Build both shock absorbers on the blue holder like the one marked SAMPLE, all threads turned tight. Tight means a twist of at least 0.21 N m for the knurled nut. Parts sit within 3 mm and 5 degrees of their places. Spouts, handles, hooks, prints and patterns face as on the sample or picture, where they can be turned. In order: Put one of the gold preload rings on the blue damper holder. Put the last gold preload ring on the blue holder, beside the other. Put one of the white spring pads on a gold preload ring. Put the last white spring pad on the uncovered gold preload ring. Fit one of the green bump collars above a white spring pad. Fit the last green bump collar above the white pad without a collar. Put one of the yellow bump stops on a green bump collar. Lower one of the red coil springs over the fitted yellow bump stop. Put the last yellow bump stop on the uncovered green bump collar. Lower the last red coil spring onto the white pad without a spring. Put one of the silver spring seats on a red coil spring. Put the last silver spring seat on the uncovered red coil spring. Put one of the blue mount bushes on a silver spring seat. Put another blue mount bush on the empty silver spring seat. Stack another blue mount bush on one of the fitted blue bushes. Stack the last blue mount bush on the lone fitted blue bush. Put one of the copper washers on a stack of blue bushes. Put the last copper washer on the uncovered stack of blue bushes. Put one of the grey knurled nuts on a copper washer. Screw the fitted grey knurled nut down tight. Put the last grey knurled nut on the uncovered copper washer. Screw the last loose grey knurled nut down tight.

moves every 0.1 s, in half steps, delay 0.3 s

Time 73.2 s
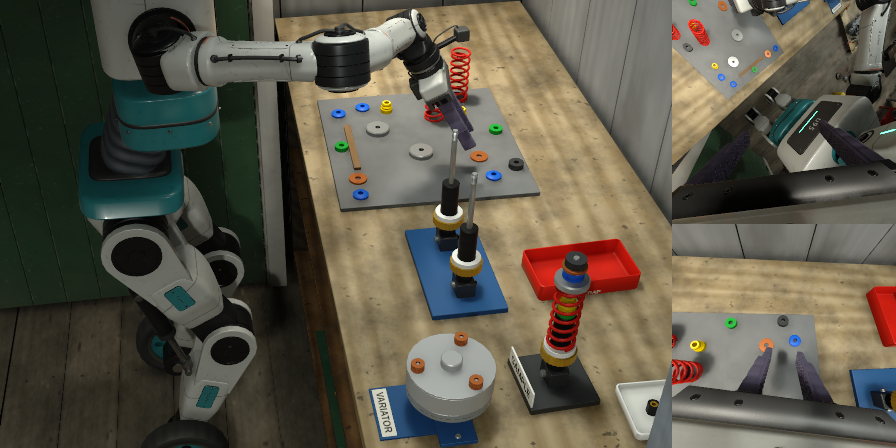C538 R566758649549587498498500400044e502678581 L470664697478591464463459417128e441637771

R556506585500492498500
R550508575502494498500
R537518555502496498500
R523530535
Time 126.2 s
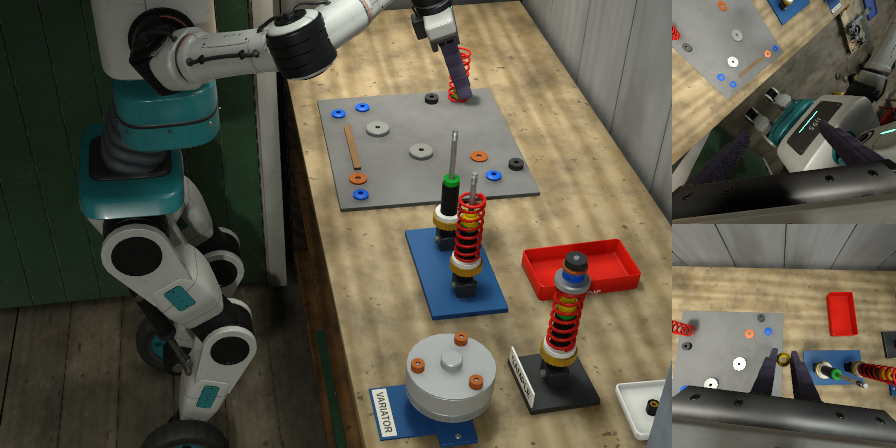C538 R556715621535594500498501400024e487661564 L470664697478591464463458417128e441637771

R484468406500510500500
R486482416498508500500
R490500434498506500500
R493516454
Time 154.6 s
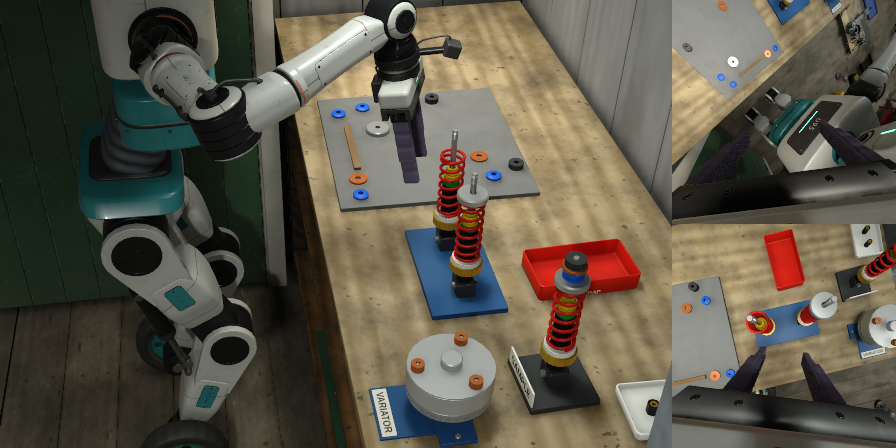C538 R531726579518598496479500402066e461677537 L470664697478591464463458417128e441637771

R495538606502474502500e555474541
R497536606502474500500e559474549
R497536606502474500500e561478555
R497536604502474500500
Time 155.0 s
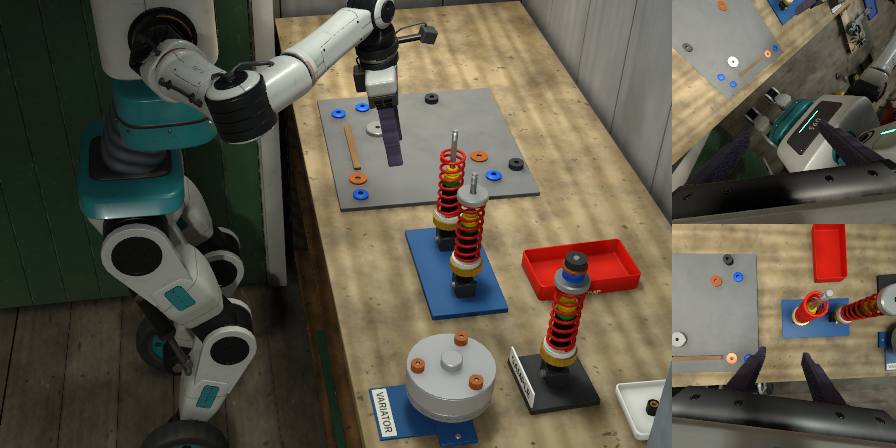C538 R525732601518598499498499400066e468672542 L470664697478591464463458417128e441637771

R499536604502474500500
R499534606502474500500
R497536606502474500500e556494577
R497536604502474500500e550498579
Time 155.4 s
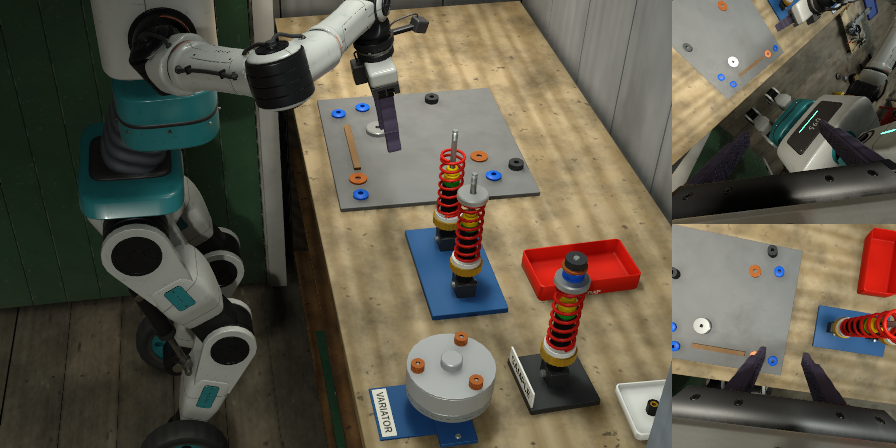C538 R524741623517599502517499401066e482667554 L470664697478591464463458417128e441637771

R499536604502474498500e546506583
R499536604502474498500e542512587
R497534604502474500500
R498534602502474500500
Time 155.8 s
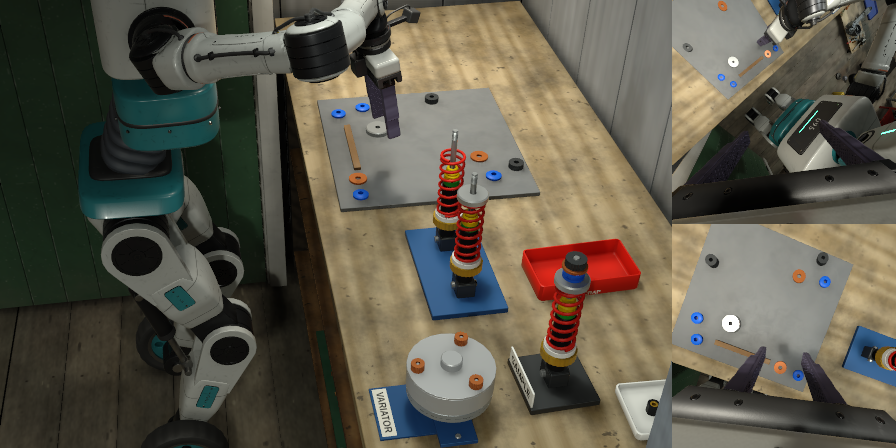C538 R524748646515599506536500407066e494666571 L470664697478591464463459417128e441637771

R498534596502476500500
R498532584500480498500
R499536560500486498500
R499540534502492498500
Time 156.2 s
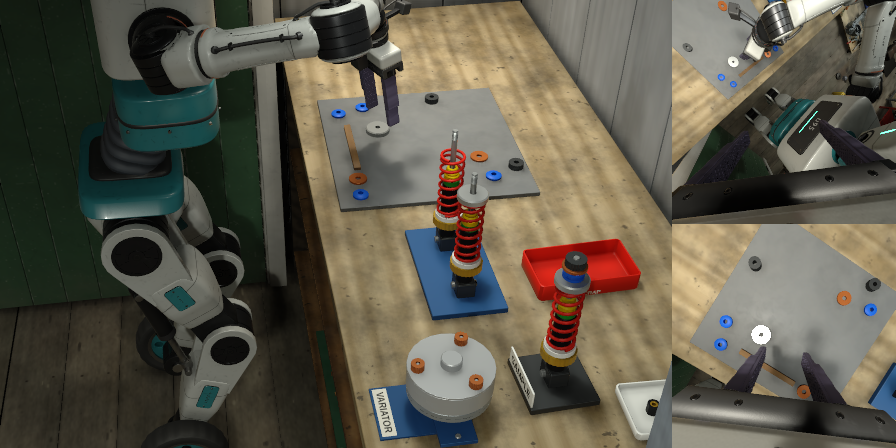C538 R523756669514599509553500416066e503670591 L470664697478591464463458417128e441637771

R500534514502496500500
R502522502
R500510500
hold
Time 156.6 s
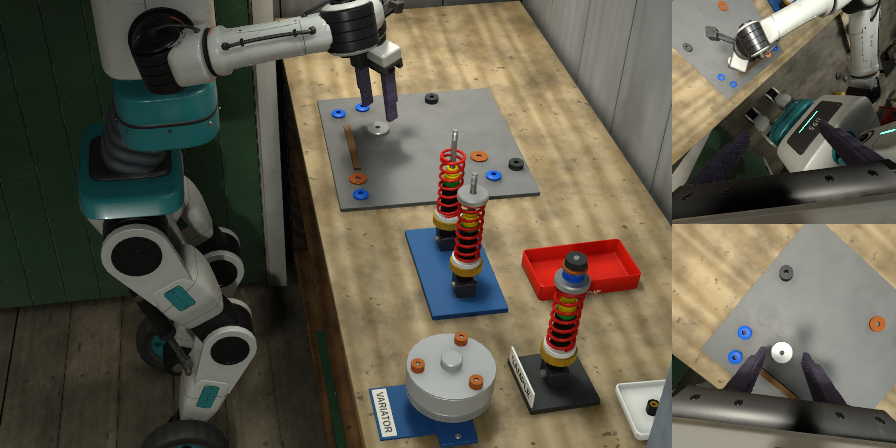C538 R523764682513599510563500422066e506676604 L470664697478591464463458417128e441637771

hold
hold
R500510500
R500518500
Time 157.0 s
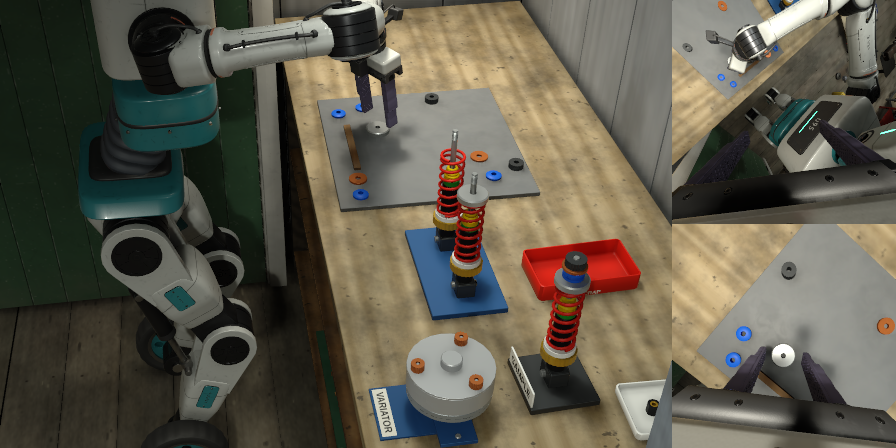C538 R523767683513599511563500423066e506677604 L470664697478591464463458417128e441637771

R500526500
R502526500
R500522500e500502502
R500514500
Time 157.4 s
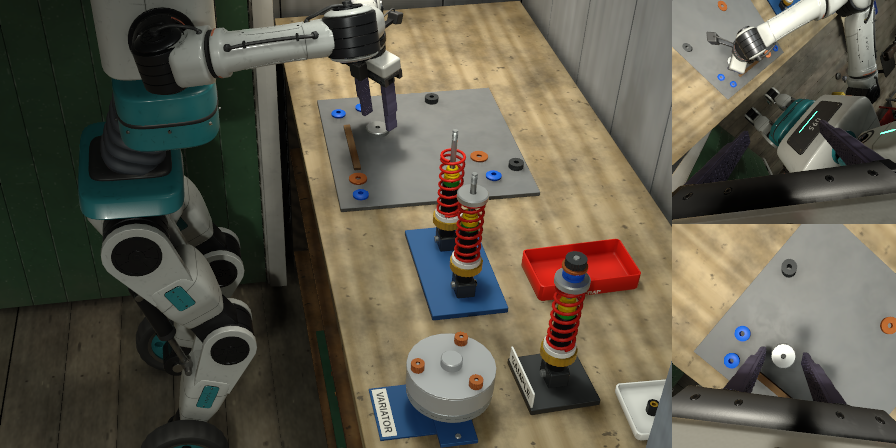C538 R523770683513599511563500422066e506678605 L470664697478591464463458417128e441637771

R500506500
hold
R500502500500500500460
R500500500500500500460
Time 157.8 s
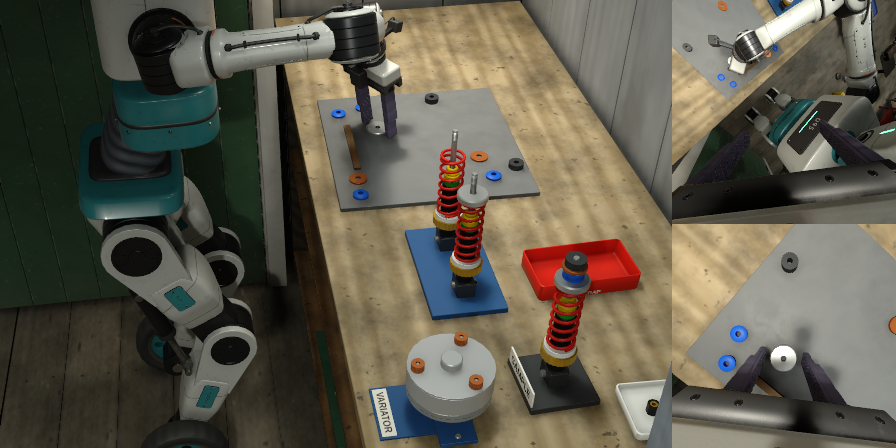C538 R523774683513599511563500422066e506680606 L470664697478591464463458417128e441637771

R500500500500500500460
R500500500500500500460
R500500500500500500490
R500500500500500500490
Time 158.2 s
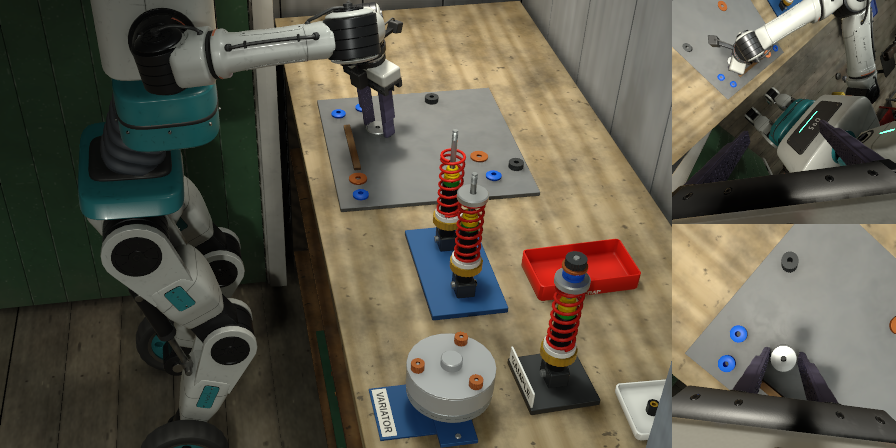C538 R523774683513599511563500422052e506680606 L470664697478591464463458417128e441637771

R500500500500500500490
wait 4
R500486500
R502472496
R507454478500506500500
R511442458500512500500
R518438436500518500500
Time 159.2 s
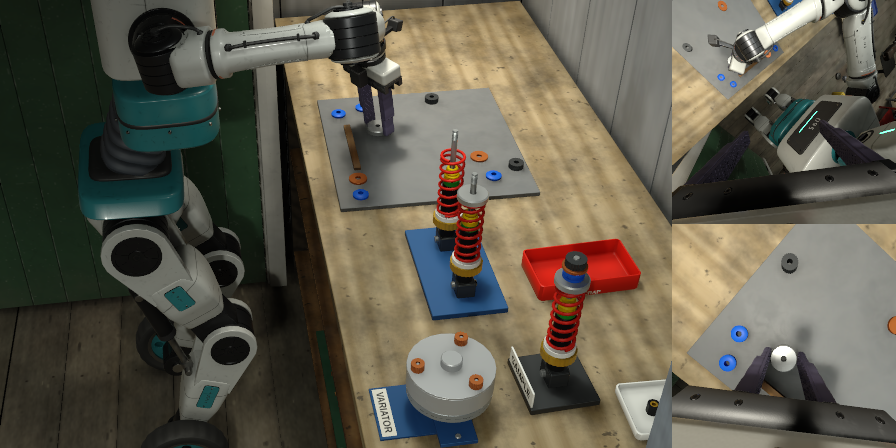C538 R523772683513599511563500422049e506680606 L470664697478591464463458417128e441637771

R522438421500522500500
R524436413500522500500
R524436413500522502500
R526438413498524502500e470470433
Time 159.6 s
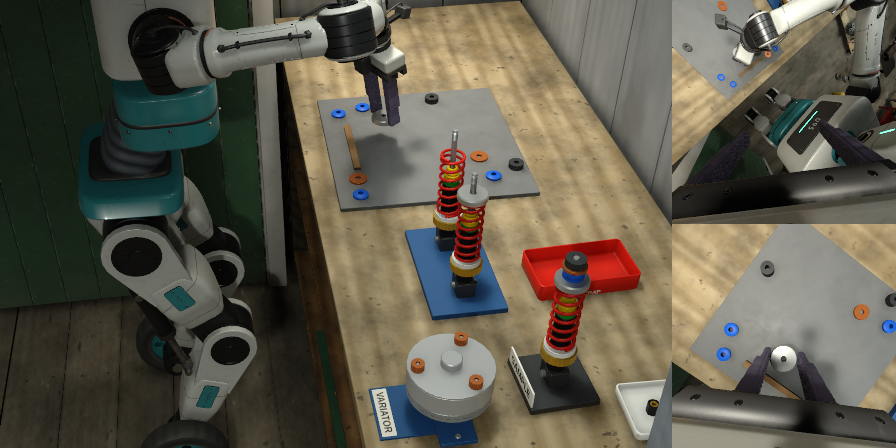C538 R526760672515598510555500416049e505673596 L470664697478591464463458417128e441637771

R526438413498524500500e466472437
R524438413498524500500e463478439
R524438413498524500500e463484443
R526436413498524500500e463486447
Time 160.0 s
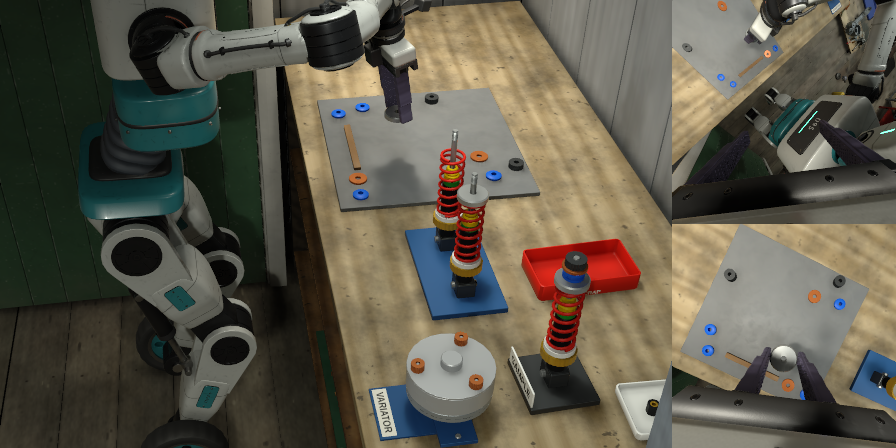C538 R531748655516598508541501409049e498667579 L470664697478591464463458417128e441637771

R524438413500524500500e463488453
R524438413500524500500
R526438413498524500500
R526436415498524500500
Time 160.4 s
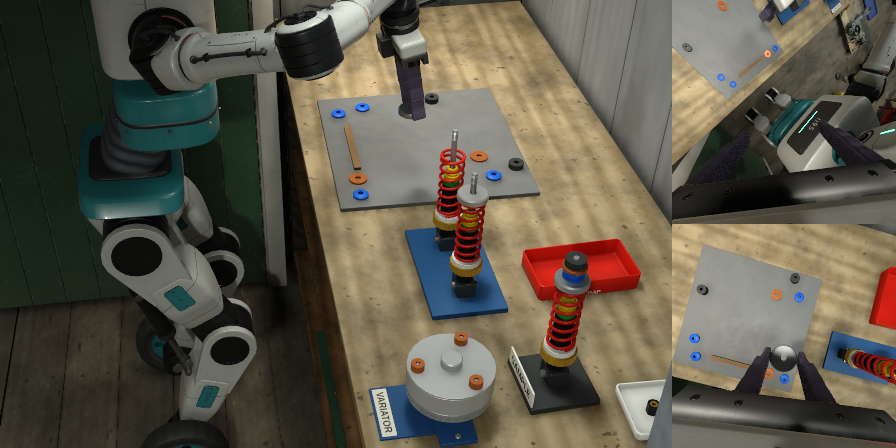C538 R537732634517598504522500403049e490663566 L470664697478591464463458417128e441637771

R524438415498524500500
R524438413498522500500
R524440413500522500500e478486485
R524448417500520500500
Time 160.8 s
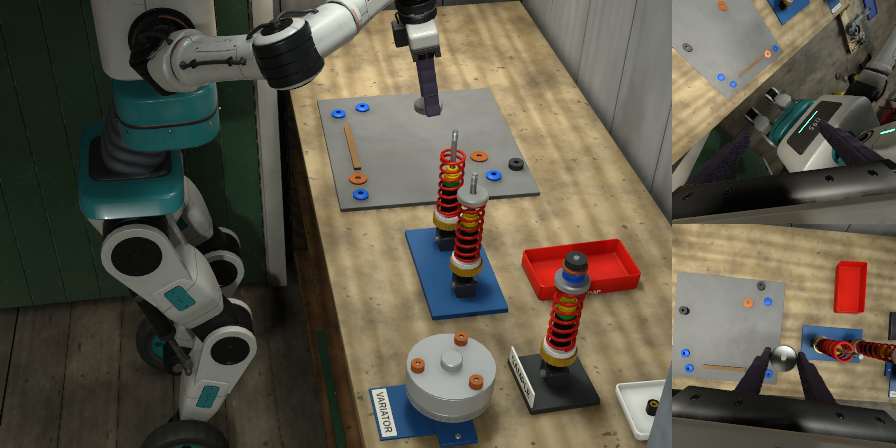C538 R542719615517598501504501400049e483662558 L470664697478591464463458417128e441637771

R522458425498516500500
R518474438498512500500
R515488450498508500500
R509512468
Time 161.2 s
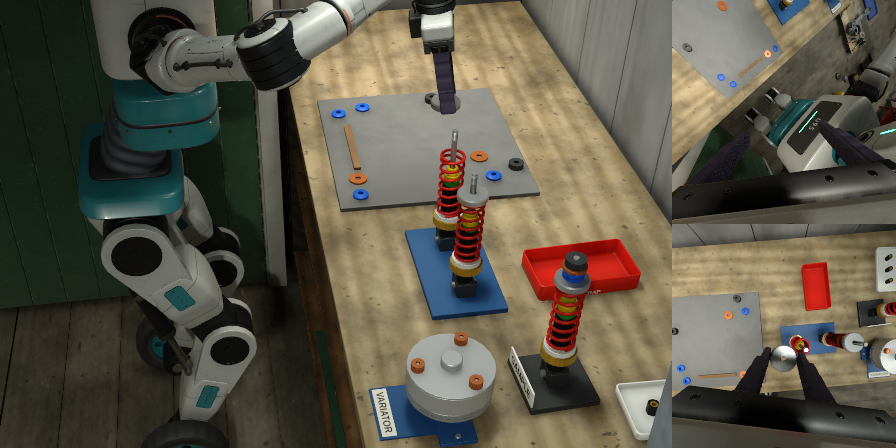C538 R547707596517599499489501401049e478660554 L470664697478591464463458417128e441637771

R504532482
R502534494
R500522500
R500510502
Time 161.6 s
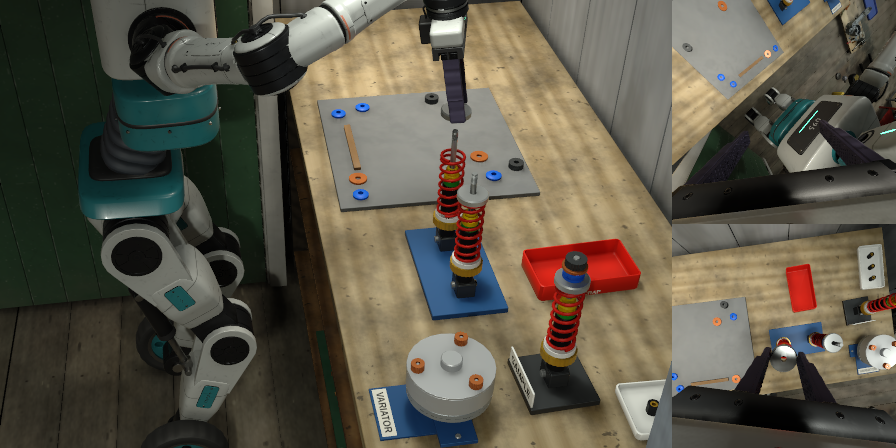C538 R550706587517599497484500401049e477661552 L470664697478591464463458417128e441637771

hold
hold
R500500500
hold
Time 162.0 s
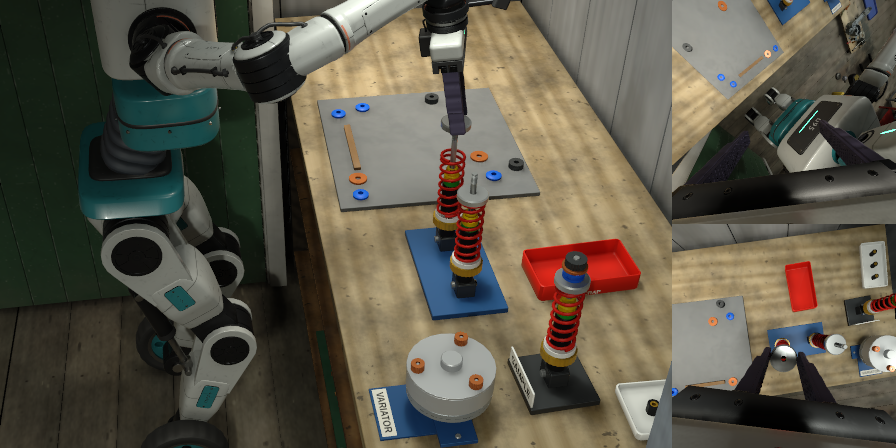C538 R550711587517599497484500401049e477663551 L470664697478591464463458417128e441637771

R500506500
R500514500
R500518500
R500520500
R500532500500500498500
R500542500
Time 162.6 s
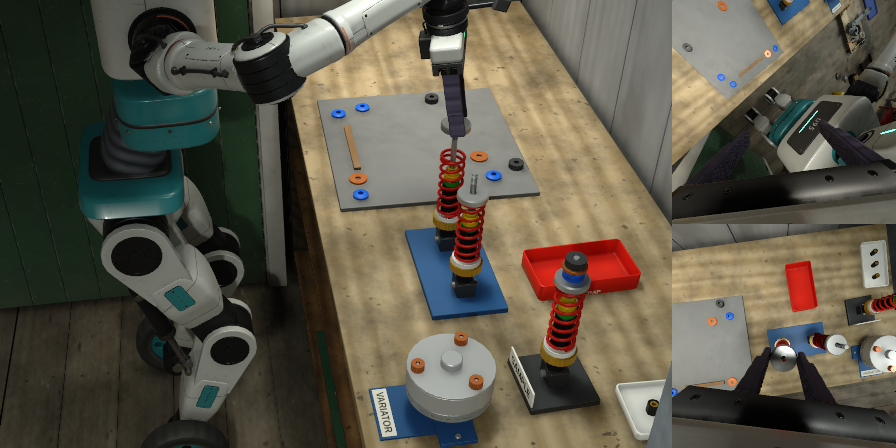C538 R550712587517599497484500401049e477664551 L470664697478591464463458417128e441637771

R500540500e494508492
R500534500
R500524500
R500516500
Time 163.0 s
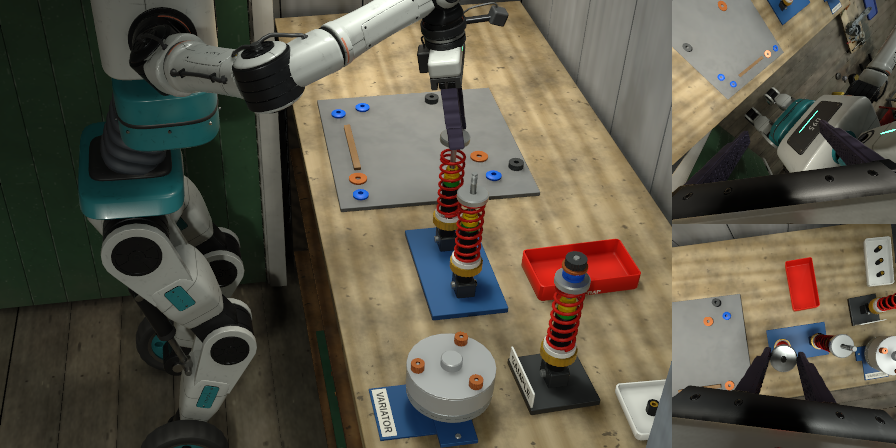C538 R550719587518598497484500401049e476667549 L470664697478591464463458417128e441637771

R500506500
hold
R500502500
hold
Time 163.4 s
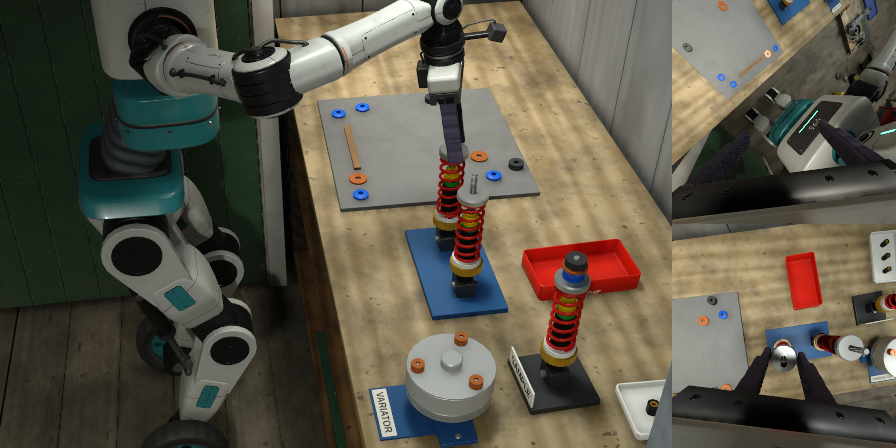C538 R550724587518598497484500401049e476668548 L470664697478591464463458417128e441637771

R500502500500500500518
hold
hold
hold
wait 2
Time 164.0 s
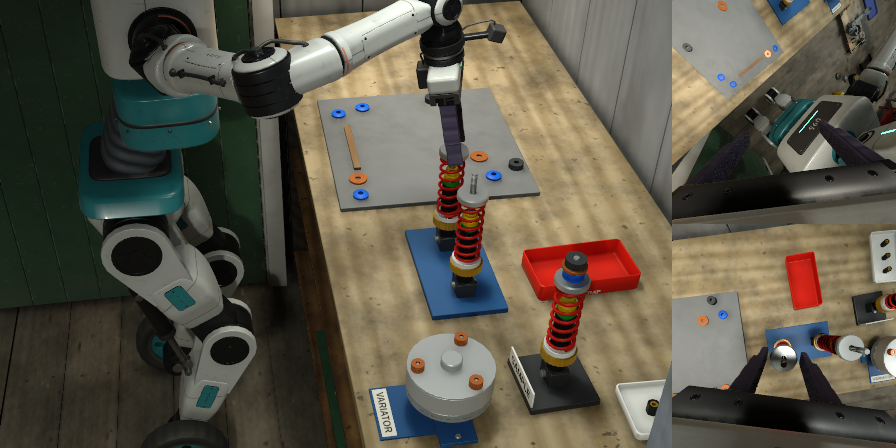C538 R550725587518598497484500401067e476668548 L470664697478591464463458417128e441637771

R486498502
R470496505
R444494509
R424494512
R417496520
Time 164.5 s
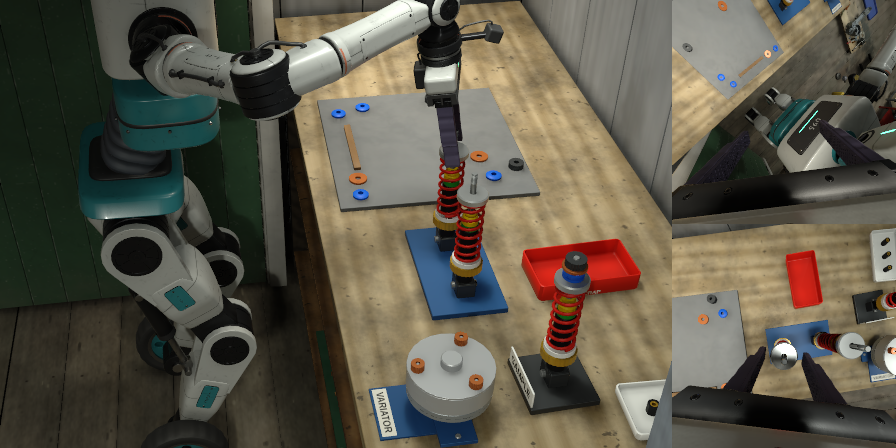C538 R548725587518598497484500401067e475668547 L470664697478591464463458417128e441637771

R425502528500498502480
R457516541500494502500
R493530554500490502500e522488517
R531542561500488502500e545480535
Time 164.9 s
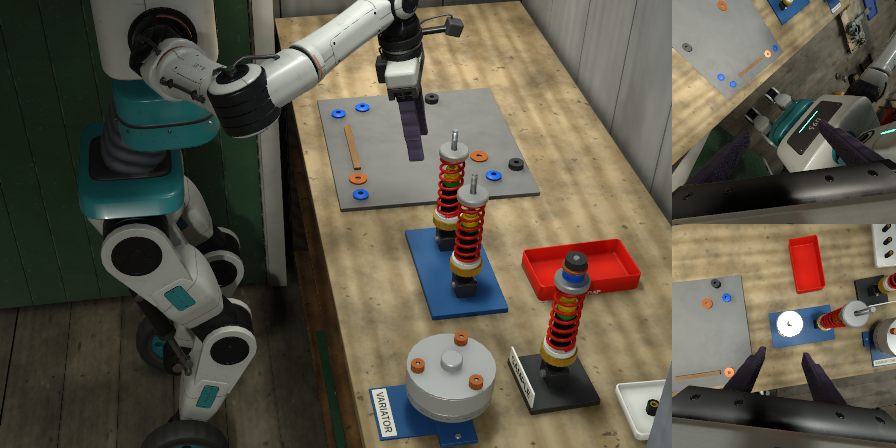C538 R532724591518598497484500401067e468671542 L470664697478591464463458417128e441637771

R561548561502486502500e559482547
R573552562502486500500e565490556
R577552562502486498500e565494562
R577550562500484498500e564504566
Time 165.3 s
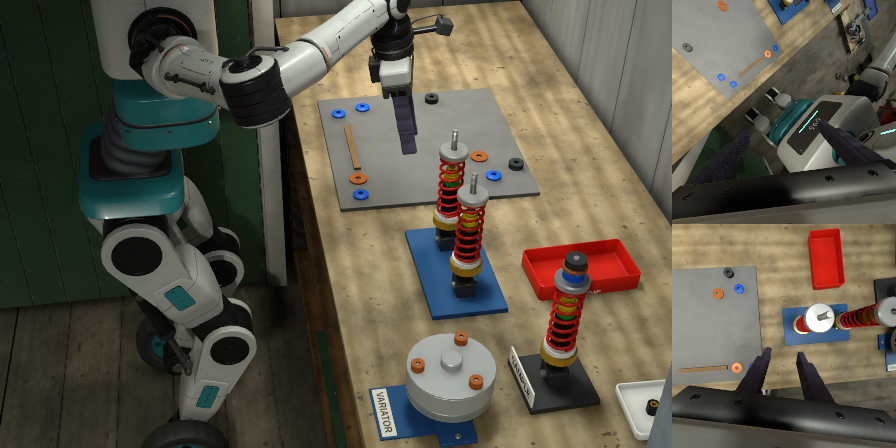C538 R533730602517598498492499400047e472670545 L470664697478591464463458417128e441637771

R577550562500484498500e562510570
R579552562502486498500
R579552562502486498500
R577552562500486498500
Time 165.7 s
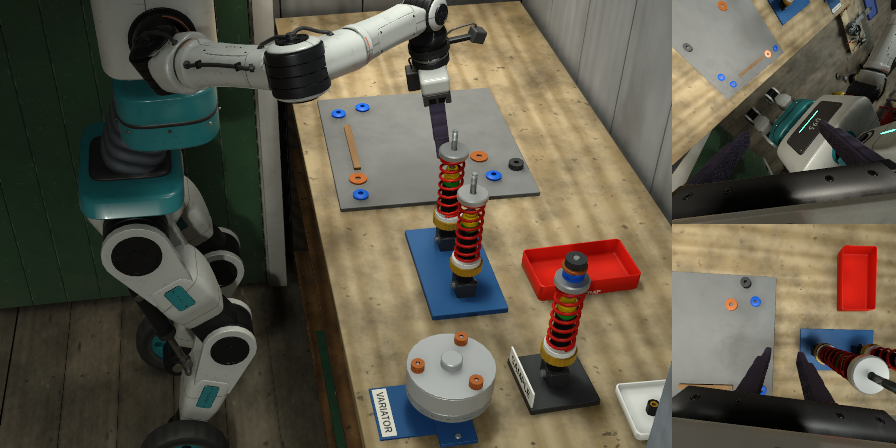C538 R549742616517599500503499400047e486668558 L470664697478591464463459417128e441637771

R577550562500486498500
R573548558500486498500
R565546552502488498500
R547546535502492496500
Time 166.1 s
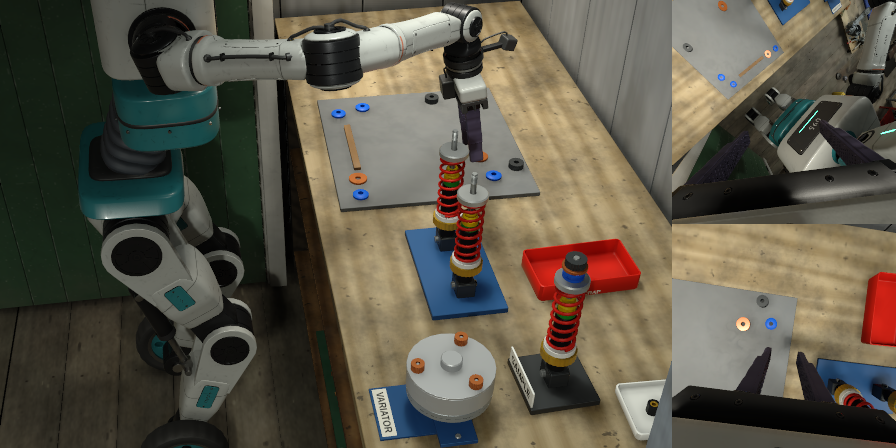C538 R566753629516599502513500401047e499673575 L470664697478591464463459417128e441637771

R530544519500496496500
R514534506
R506522502
R502512500
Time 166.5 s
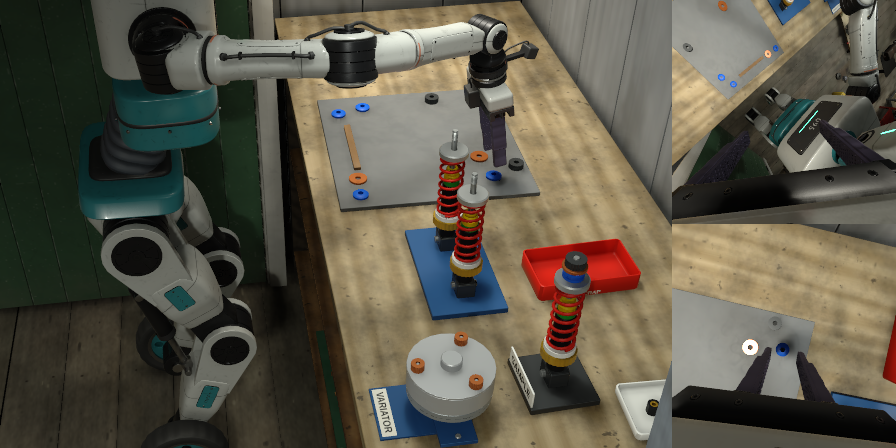C538 R577763639516599504521500402047e506683592 L470664697478591464463458417128e441637771

R500504500500498500500
hold
hold
R500508500
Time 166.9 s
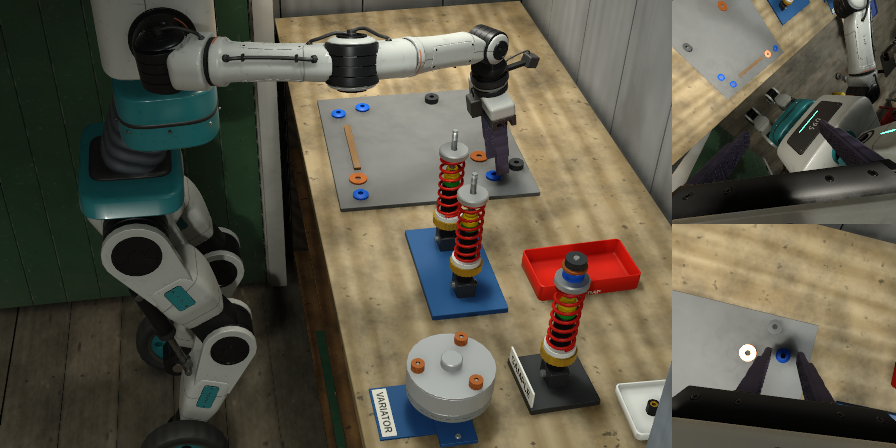C538 R578768639517598504521500402047e506686595 L470664697478591464463458417128e441637771

R500516500
R500524500
R500526500
R500522502
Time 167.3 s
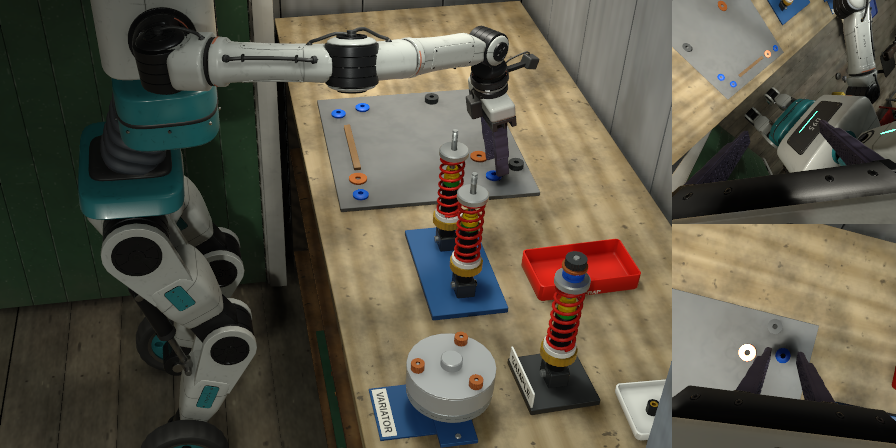C538 R578769639517598504522500402047e506687595 L470664697478591464463458417128e441637771

R500514500
R500508500
hold
hold
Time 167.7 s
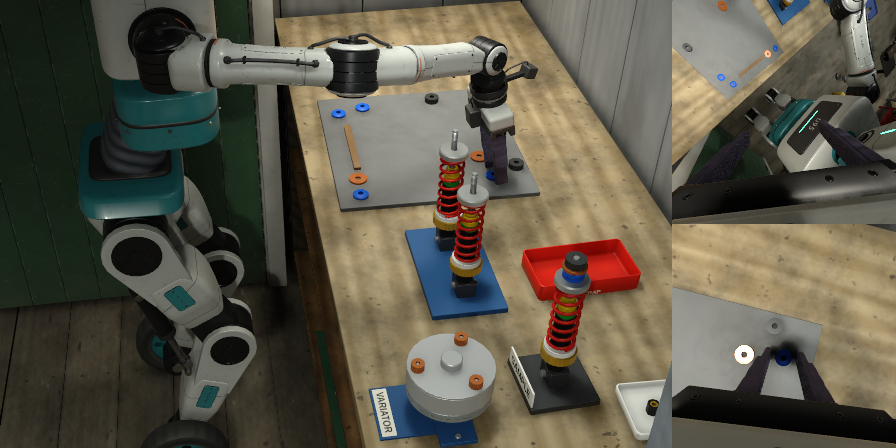C538 R578774639517598504522500402047e506689596 L470664697478591464463458417128e441637771

R500498500500500500460
R500498500500500500460
R500500500500500500460
R500500500500500500461
hold
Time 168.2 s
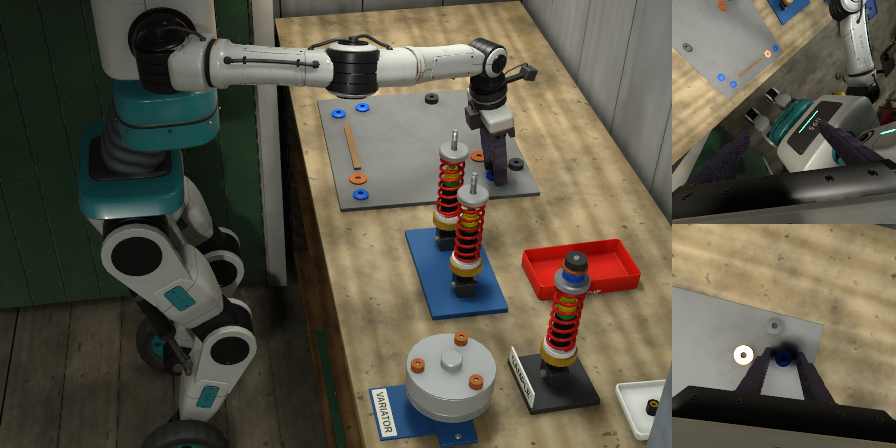C538 R578774639517598504522500402047e506690596 L470664697478591464463458417128e441637771

hold
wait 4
R500488498
R498472496500502500500
R494452482500506500500
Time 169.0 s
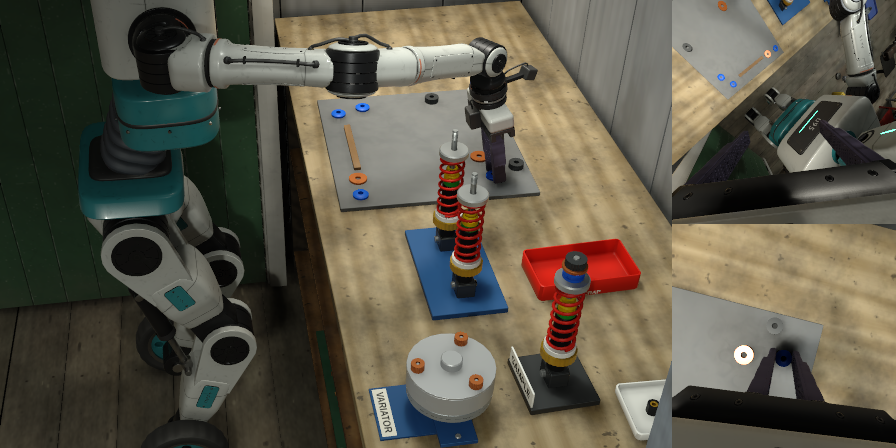C538 R578774639517598504522500402029e506690596 L470664697478591464463458417128e441637771

R489438464500510500500
R483430442500514500500e483450444
R480428429500516500500
R478426423500518502500
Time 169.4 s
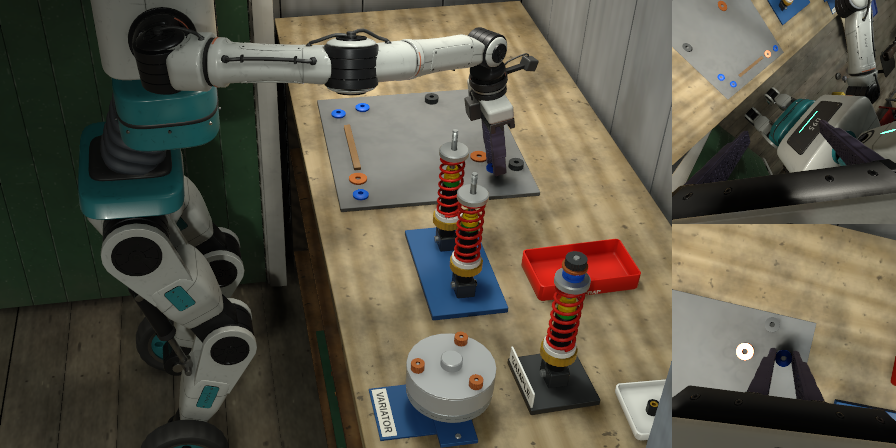C538 R578767637518598503519500402029e506686593 L470664697478591464463458417128e441637771

R478428423500518502500
R478428423500518502500
R478428423500520502500
R478426423500520502500
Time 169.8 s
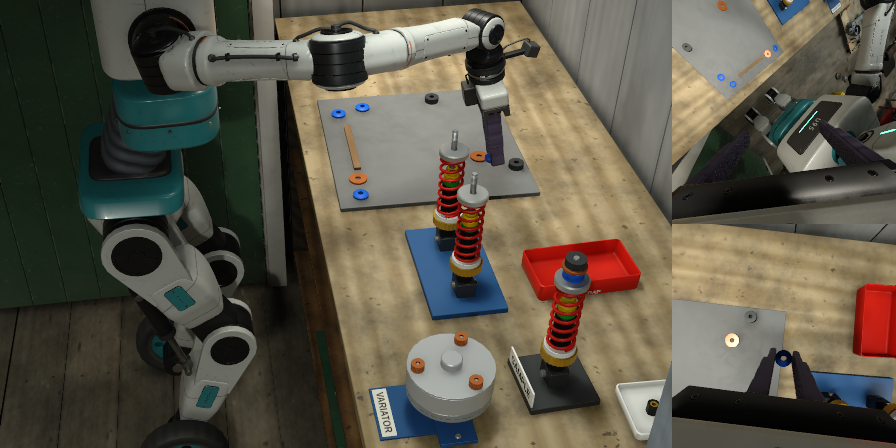C538 R573751621518598501506500400029e501676579 L470664697478591464463458417128e441637771

R478426423500518500500
R478428423500518500500
R478428423498520502500e465472469
R478428423498520502500
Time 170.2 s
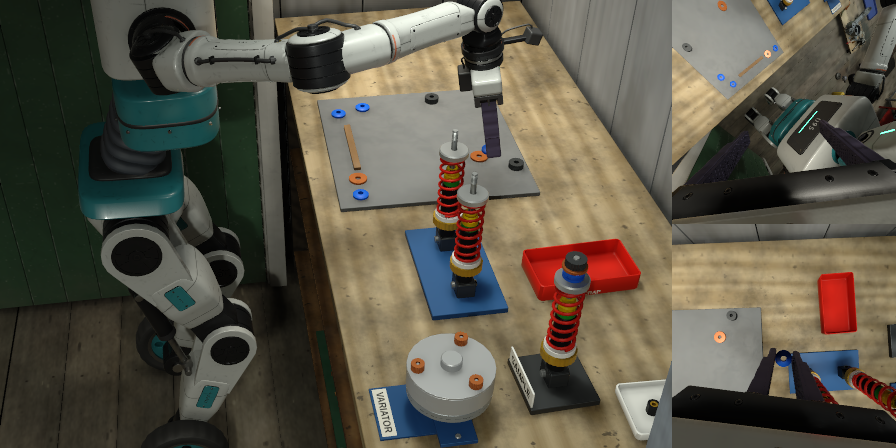C538 R569735605518598499492501400029e493670567 L470664697478591464463458417128e441637771

R478428423498518502500
R476432421500518500500
R476436417500518500500
R474448411500516500500
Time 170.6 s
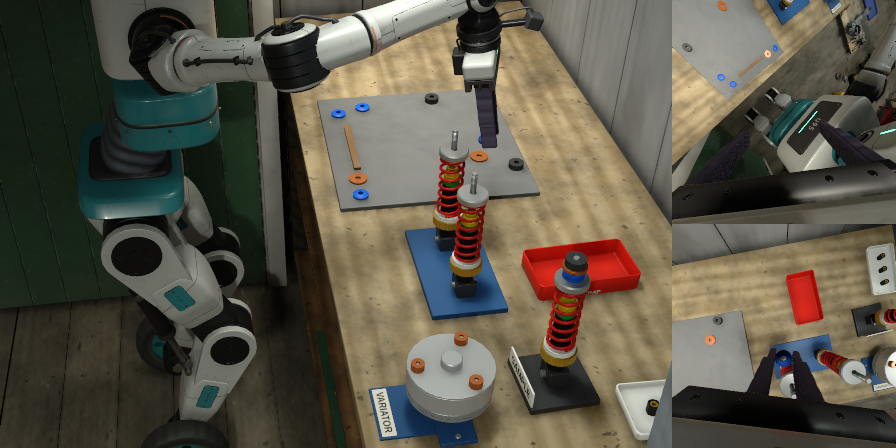C538 R564721590517598497480500402029e486664559 L470664697478591464463458417128e441637771

R474460411498512502500
R478476419498508502500
R482492432498506500500
R485516452
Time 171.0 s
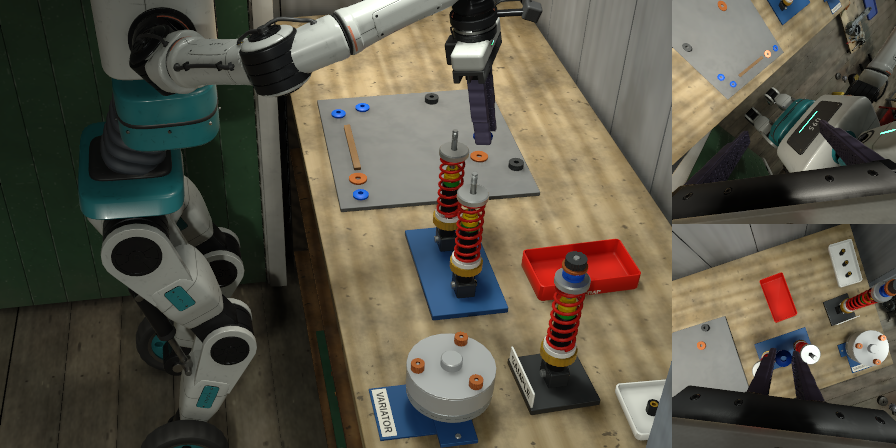C538 R559707572517598495467501406029e479662553 L470664697478591464463458417128e441637771

R491532472500502500500e484512482
R498532490
R500522500
R500512502
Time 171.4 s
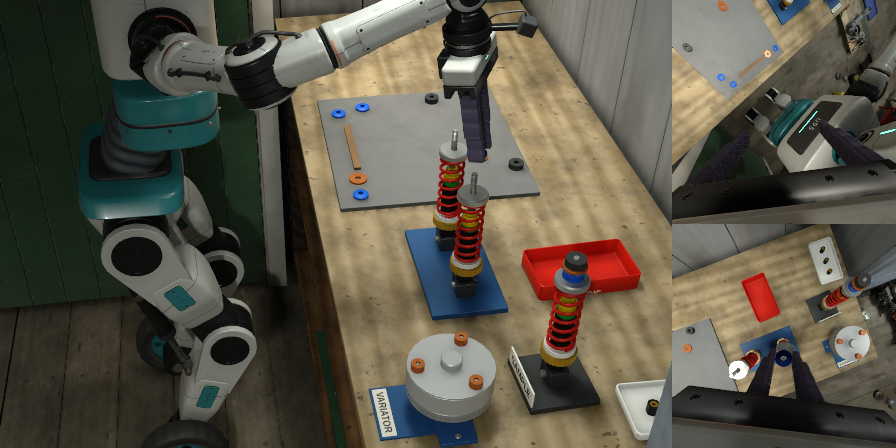C538 R554706557516598494463500407029e474664548 L470664697478591464463458417128e441637771

hold
hold
hold
R500506500
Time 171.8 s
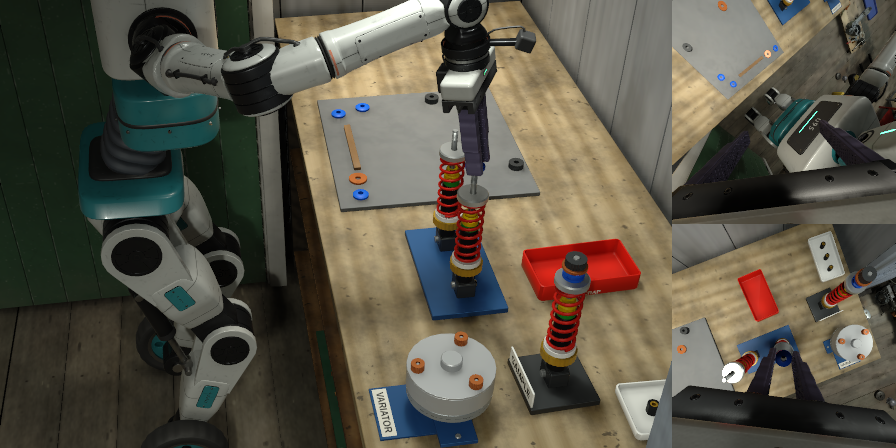C538 R554710556516598494462500407029e473666547 L470664697478591464463458417128e441637771

R500516500
R500524500
R500528500
R500534500
R500538500
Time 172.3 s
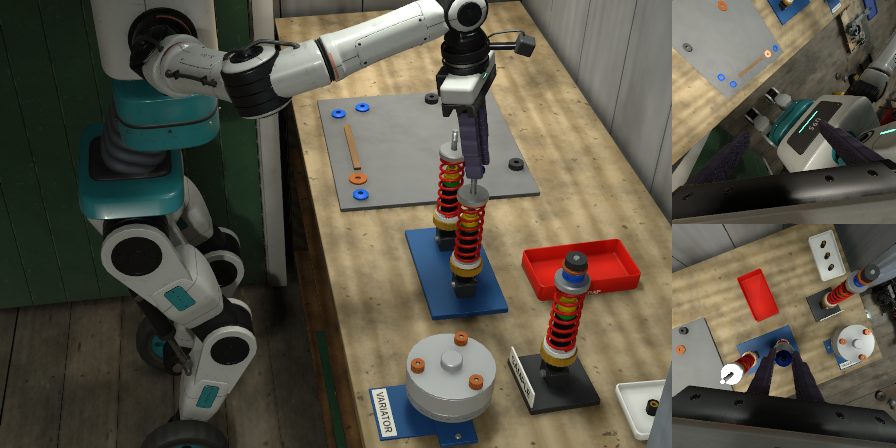C538 R554713556516598494462500407029e472667546 L470664697478591464463458417128e441637771

R500532498
R500522500
R500510500
hold
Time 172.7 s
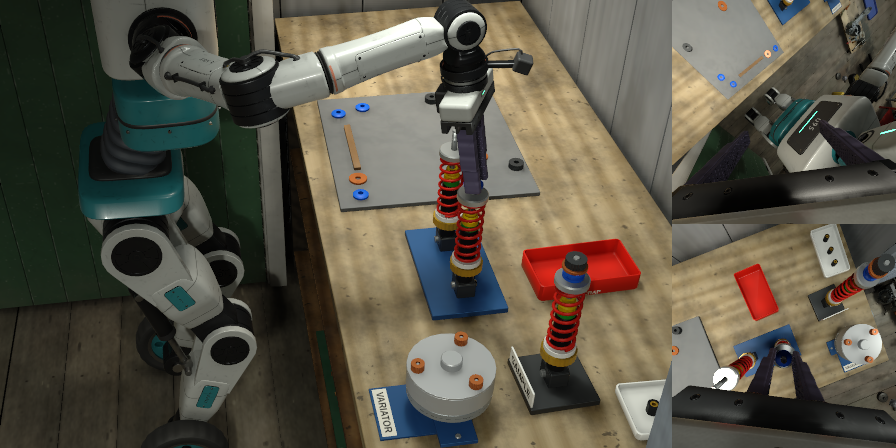C538 R554720556516598494462500407029e472670545 L470664697478591464463458417128e441637771

hold
R500502500500500500518
hold
hold
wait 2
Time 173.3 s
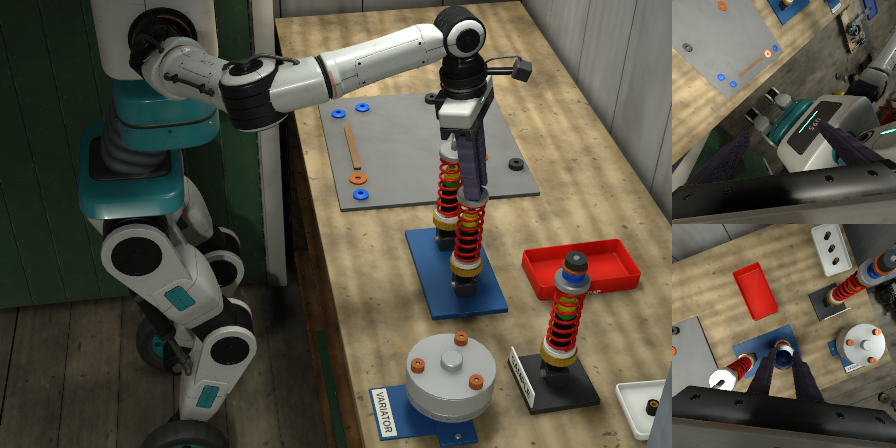C538 R554722556516598494462500407029e471671544 L470664697478591464463458417128e441637771

hold
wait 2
R490498504
R476494509
R451490521
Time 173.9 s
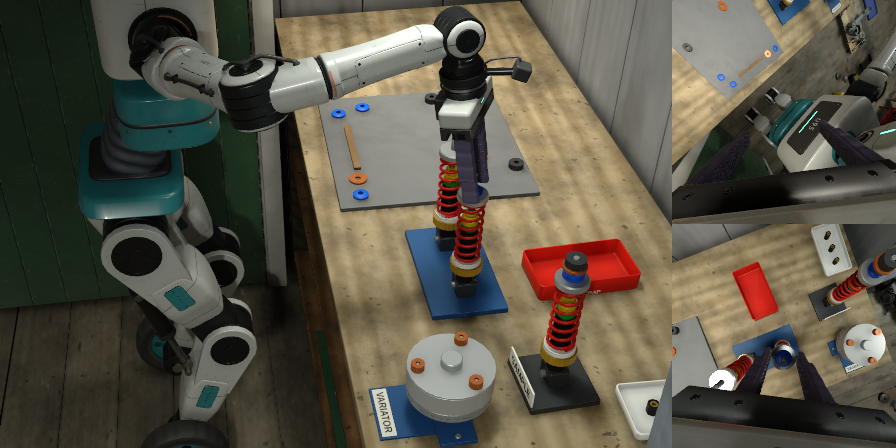C538 R554722556516598494462500407047e471671544 L470664697478591464463458417128e441637771

R431490534500498500500
R425494552500492502500
R432502568500484502500
R452512587500476502500e492500496
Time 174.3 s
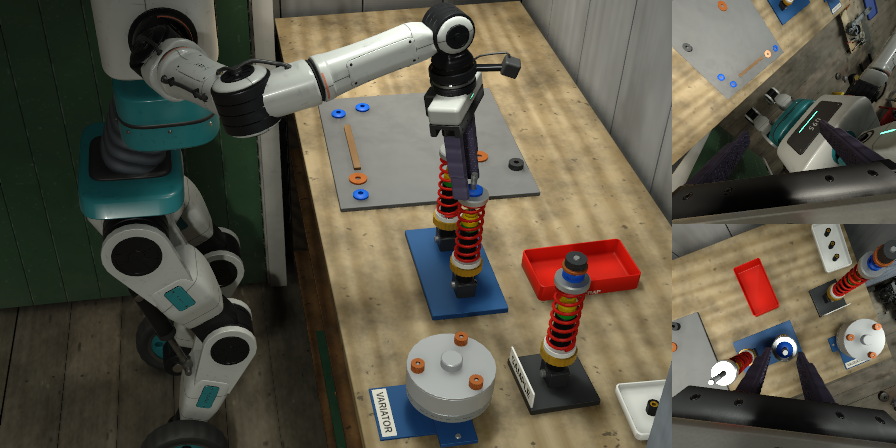C538 R549721558517598494462500407047e467672541 L470664697478591464463458417128e441637771

R472522599500470502500e510486508
R479526604500468502500e522482515
R479530604502468502500e526484517
R478530601502470502500e528484519
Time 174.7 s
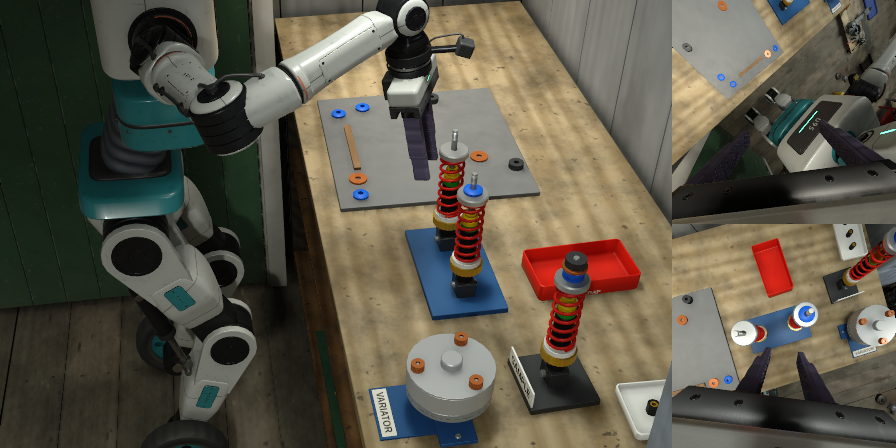C538 R536721570517598495470500405047e462675537 L470664697478591464463458417128e441637771

R474532599502472500500e531484525
R474532599502474500500e535482529
R474532599502474500500e541482535
R476532599502474500500e545482541
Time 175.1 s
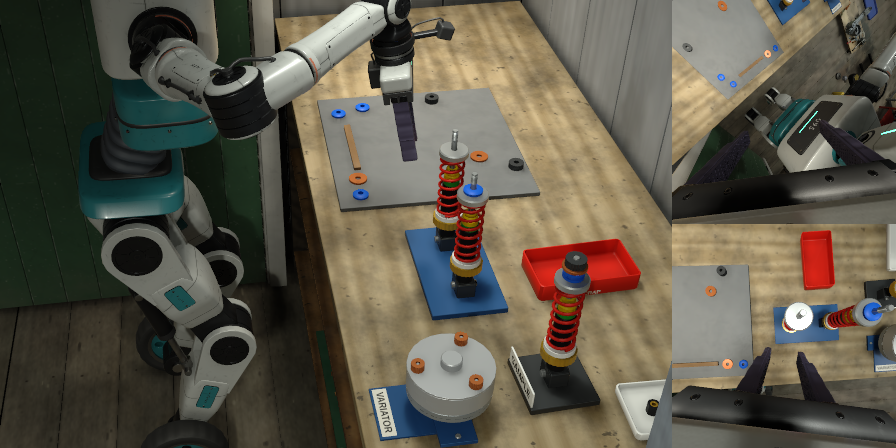C538 R531727592518598498493499400047e467671541 L470664697478591464463458417128e441637771

R476532597502474500500e547482547
R474532597502474500500e549484553
R474532599502474500500e551486561
R474532599500474500500e552488567
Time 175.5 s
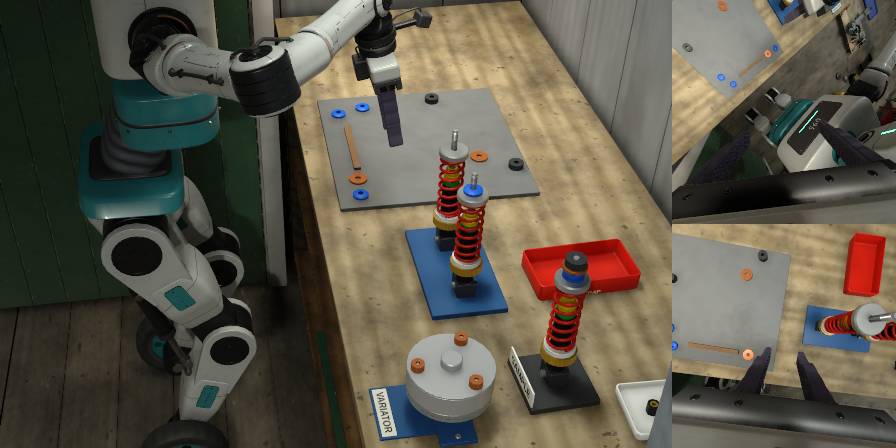C538 R525734616517598502515499401047e476667549 L470664697478591464463458417128e441637771

R474532597500474500500e550492573
R474532597502474500500e546496575
R476530599502474500500e544502579
R476530599502474500500e540506585
